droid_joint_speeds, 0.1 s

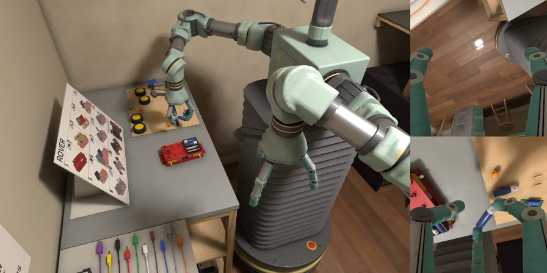R joints 96 46 -105 115 -120 94 0, 447 -214 80, 1 0 -100, -75 -66 0, 52, tips 0 -33 146, 31 16 146, -31 16 146. L joints 133 72 -101 120 -117 140 -93, 333 369 313, 0 0 -100, 0 -100 0, 142, tips 0 82 147, 71 -41 147, -71 -41 147. Torso joints 329. Base. Camera 596 734 825, -20 -72 -67, -96 28 -2

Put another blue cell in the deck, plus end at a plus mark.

[0.05, -0.58, 0.02, -0.03, 0.14, -0.06, -0.72, 0.74, 0.000, 0.000, 0.000, 0.000, 0.000, 0.000, 0.000, 0.000, 0.000, 0.00, 0.00, 0.00, 0.00, 0.00, 0.00, 0.00, 0.00, 0.000, 0.000, 0.000, 0.000, 0.000, 0.000, 0.000, 0.000, 0.000, 0.000, 0.000, 0.000, 0.00]
